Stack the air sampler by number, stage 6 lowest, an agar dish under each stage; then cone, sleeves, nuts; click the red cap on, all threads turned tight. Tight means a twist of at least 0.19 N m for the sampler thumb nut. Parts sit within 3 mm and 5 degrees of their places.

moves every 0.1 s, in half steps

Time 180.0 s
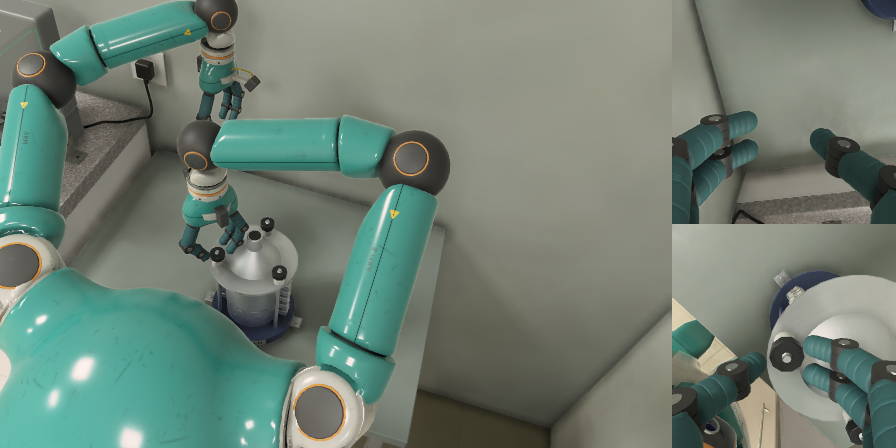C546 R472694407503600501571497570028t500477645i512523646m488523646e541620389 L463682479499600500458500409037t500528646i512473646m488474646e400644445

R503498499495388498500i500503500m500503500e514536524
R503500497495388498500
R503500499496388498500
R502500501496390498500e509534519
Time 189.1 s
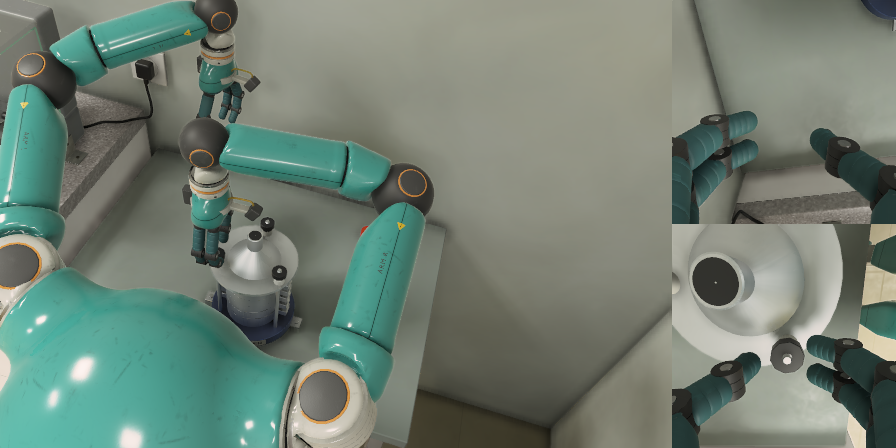C546 R472694408504600500489501401032t500474645i512524647m488524646e544647403 L463682479499600500458500409037t500528646i512473646m488474646e400644445

R498500499496390500500
R498498499496388500500e496494498
R498506499496388498500
R500510500496390498500e497518507
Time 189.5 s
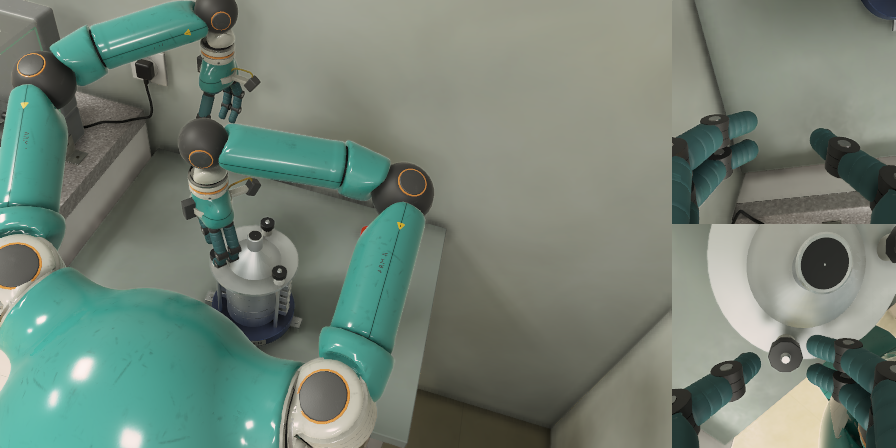C546 R472695408504600501565498424032t500474645i512524647m488524646e543647404 L463682479499600500458500409037t500528646i512473646m488474646e400644445

R500516500495404498500e498530510
R500516500496422498500e499526508
R501514498497452501500e502522505
R501506498500480500500e502504501
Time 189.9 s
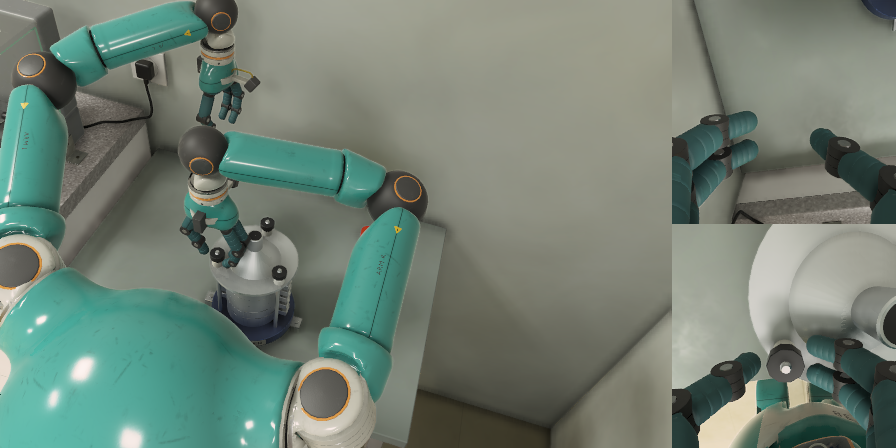C546 R472698408504600500595497471032t500474645i512524647m488524646e543653405 L463682479499600500458500409037t500528646i512473646m488474646e400644445

R500500500500496500500
hold
Rt500501500i500498500m500499500
Rt500505500i500494500m500496500
